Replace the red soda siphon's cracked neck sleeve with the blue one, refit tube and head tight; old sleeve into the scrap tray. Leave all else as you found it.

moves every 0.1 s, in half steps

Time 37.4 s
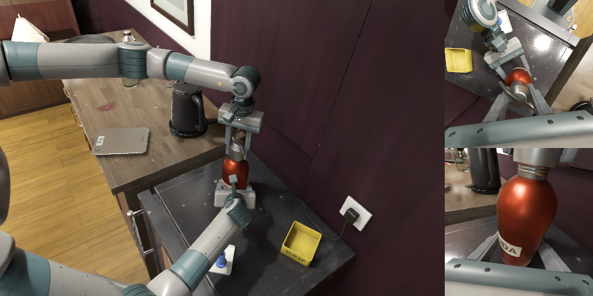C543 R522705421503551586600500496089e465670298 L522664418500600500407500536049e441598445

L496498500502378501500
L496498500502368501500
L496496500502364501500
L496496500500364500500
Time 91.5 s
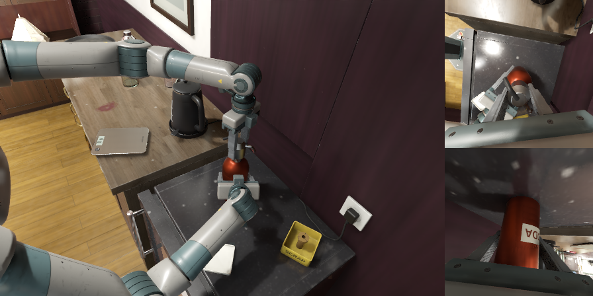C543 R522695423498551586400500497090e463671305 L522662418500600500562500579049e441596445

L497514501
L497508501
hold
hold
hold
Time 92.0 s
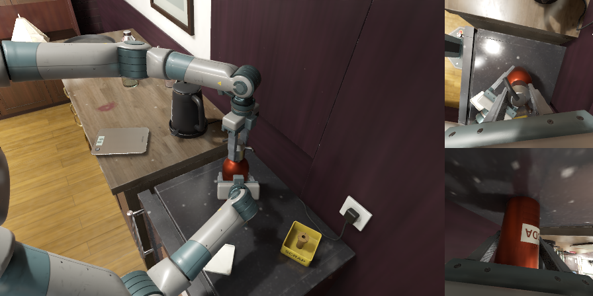C543 R522695423498551586400500497090e463671305 L522663418500600500561500580049e441597445

L497504501498542499500
L497504501498586499500
L497504501498618499500
L497504501498628499500
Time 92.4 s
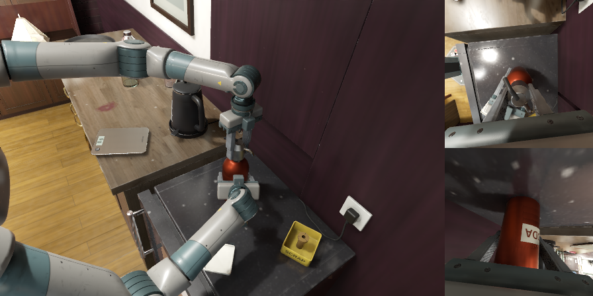C543 R522695423498551586400500497090e463671305 L522663418500600500586500551049e441596445

L498504499498632499500
L498504499498634499500
L498504499498634499500
L498504499498632499500
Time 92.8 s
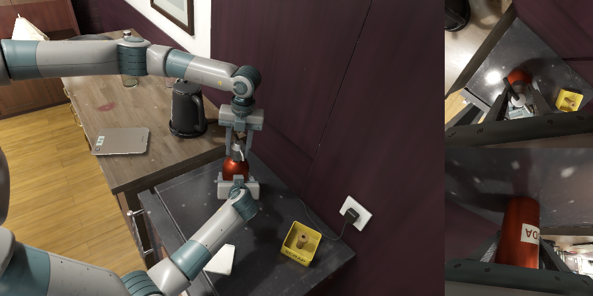C543 R522695423498551586400500497090e463671305 L522663418500600500597500475049e441595445

L497504501498632499500
L497504501498632499500
L496504500500634500500
L496504500500634500500
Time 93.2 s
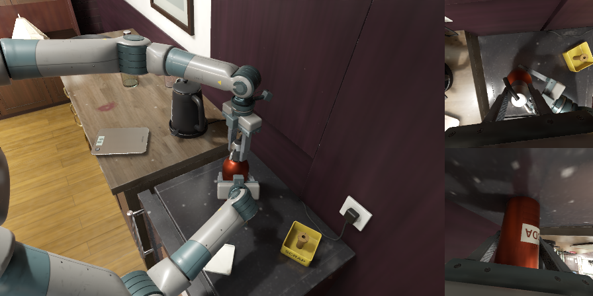C543 R522695423498551586400500497090e463671305 L522663418500600500552500414049e441593446

L496504500500632500500
L497504501500632500500
L497504501500632500500
L497504501500632500500
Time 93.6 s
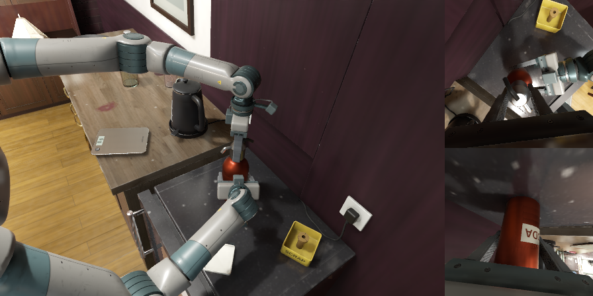C543 R522695423498551586400500497090e463671305 L522663418500600500476500403049e441592446

L497504501500632500500
L497504501500634500500
L497504501500634500500
L497504501500634500500
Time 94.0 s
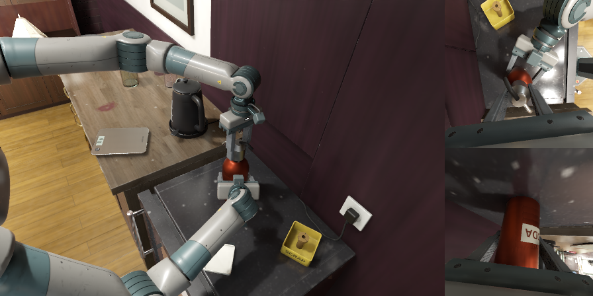C543 R522695423498551586400500497090e463671305 L522663417500600500415500448049e441591446

L497504501500632500500
L497504501500632500500
L497504501500632500500
L497504501500632500500
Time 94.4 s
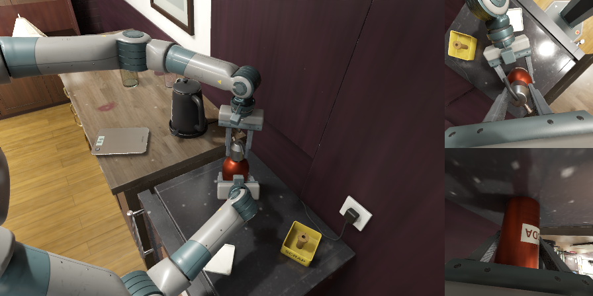C543 R522695423498551586400500497090e463671305 L522664417500600500403500523049e441590446

L497504501500632500500
L497504501500634500500
L497504501500634500500
L497504501501634498500
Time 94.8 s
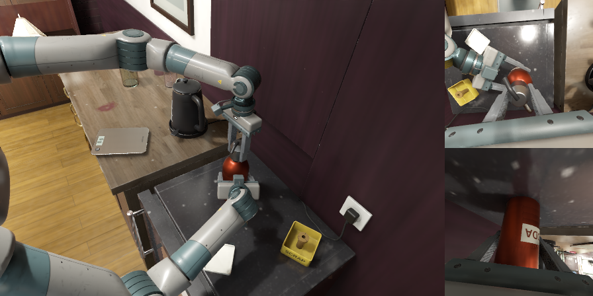C543 R522695423498551586400500497090e463671305 L522664418500600500448500585049e441590446

L497504501501632498500
L497504501500626500500
L497504501500588500500
L497504501500548500500
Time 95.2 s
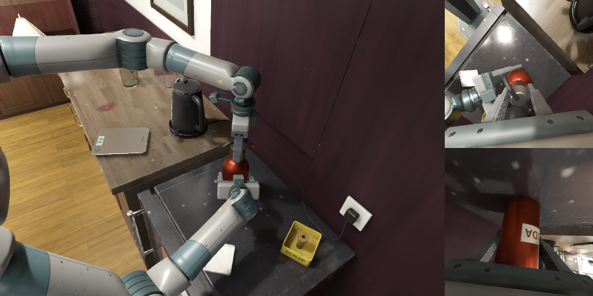C543 R522695423498551586400500497090e463671305 L522664418500600500516500599049e441589446

hold
hold
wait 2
L497498501
hold
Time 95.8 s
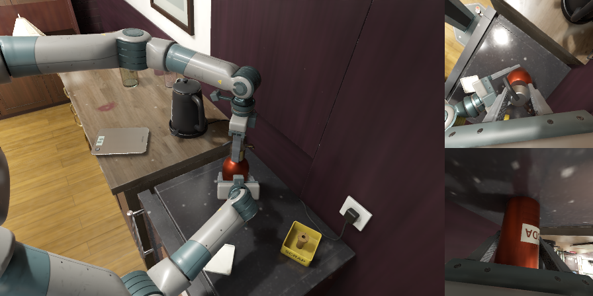C543 R522695423498551586400500497090e463671305 L522664418500600500523500597049e441589446

hold
hold
hold
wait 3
L496498500500500500540
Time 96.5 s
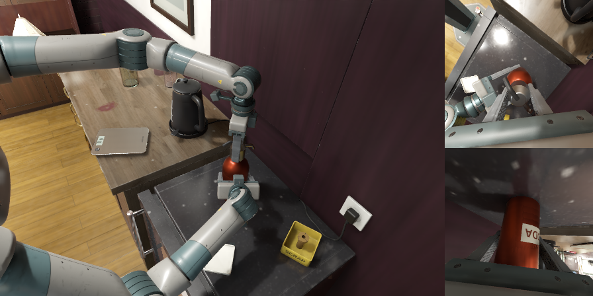C543 R522695423498551586400500497090e463671305 L522664418500600500523500597049e441589446

L496498500500500500540
L496498500500500500540
L498498499500500500540
hold
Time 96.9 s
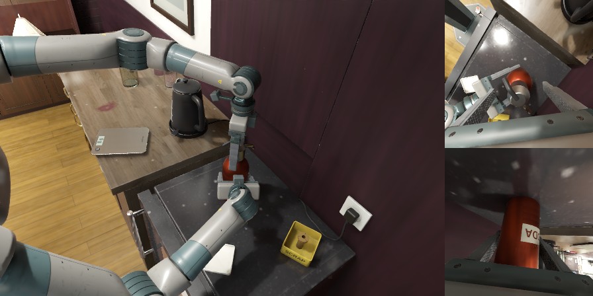C543 R522695423498551586400500497090e462671305 L522664418500600500523500597128e441589446

hold
L496498500500490500500
L497500501501450498500
L500502500501408498500
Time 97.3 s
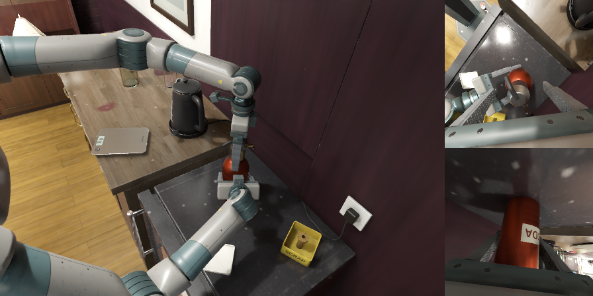C543 R522695423497551586400500497090e463671305 L522664418500600500507500600128e441589446

L502500501500378500500
L501498498500368500500
L500496500500364500500
L498498499500364500500
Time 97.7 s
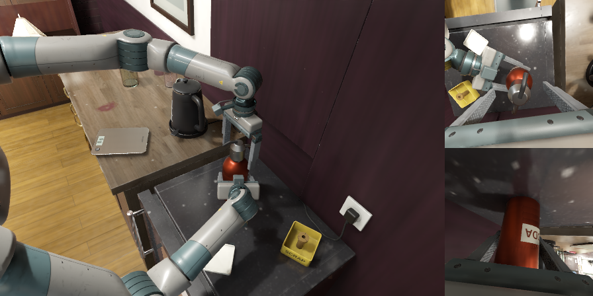C543 R522695423498551586400500497090e463671305 L523664418500600500443500582128e442590445

L497498501500364500500
L496498500500364500500
L496498500500364500500
L496498500500364500500
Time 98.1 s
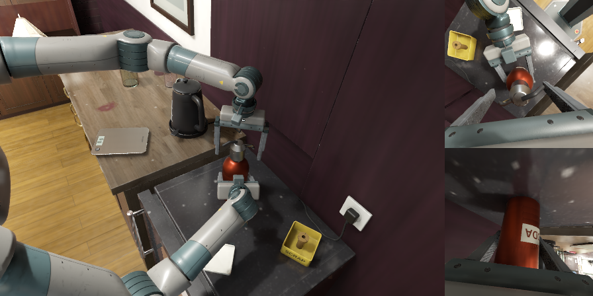C543 R522695423498551586400500497090e462671305 L523664418500600500401500515128e442590445

L497498501500364500500
L497498501500364500500
L497498501501364498500
L496498500501364498500
